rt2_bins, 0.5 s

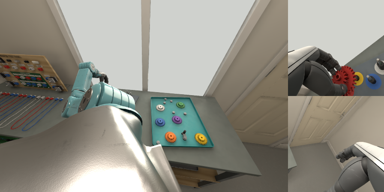R 459 -111 506, 0 0 -100, 100 0 0, 96, tips 15 -12 123, 21 106 124, 4 106 125. L -1 800 122, 1 -1 -100, -38 -93 1, 31, tips 15 -24 124, 24 -71 125, 6 -70 125. Base. Head 71 42. Camera 93 79 577, 24 71 -66, 95 -32 0

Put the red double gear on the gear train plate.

0 128 128 128 128 128 128 0 128 128 128 128 128 128 128 128 128 111 143 88 127 129 130 212 128 131 128 128 128 128 128 128 128 128 128 128 128 128
